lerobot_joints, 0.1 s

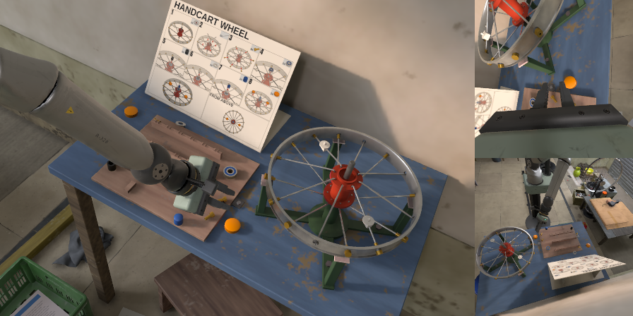R joints -40 52 -44 118 32 -7 -108, 592 -81 89, 50 -48 -72, -86 -17 -49, 22. Torso joints 549. Camera 37 -334 916, 61 26 -75, 48 -87 9
{"j1.pos": -39.5, "j2.pos": 52.0, "j3.pos": -44.2, "j4.pos": 118.3, "j5.pos": 31.8, "j6.pos": -7.1, "j7.pos": -108.0, "grip.pos": 20, "t1.pos": 549.0}

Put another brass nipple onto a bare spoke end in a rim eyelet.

{"j1.pos": -31.9, "j2.pos": 47.9, "j3.pos": -38.0, "j4.pos": 114.3, "j5.pos": 16.7, "j6.pos": 2.5, "j7.pos": -119.6, "grip.pos": 20, "t1.pos": 548.9}
